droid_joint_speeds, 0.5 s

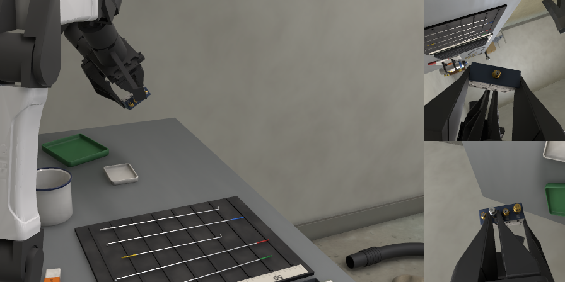R joints 56 17 79 44 97 -47, 371 69 185, 46 47 -75, -84 -4 -54, 7. L joints 15 -18 129 19 45 -66, 374 124 161, 35 -82 -45, 85 8 51, 54. Camera 40 -922 536, 41 82 -40, 90 -43 5

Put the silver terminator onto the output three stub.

[-0.01, -0.06, 0.07, -0.02, -0.03, -0.03, 0.94, 0.01, 0.00, 0.00, 0.00, 0.00, 0.00, 0.41]
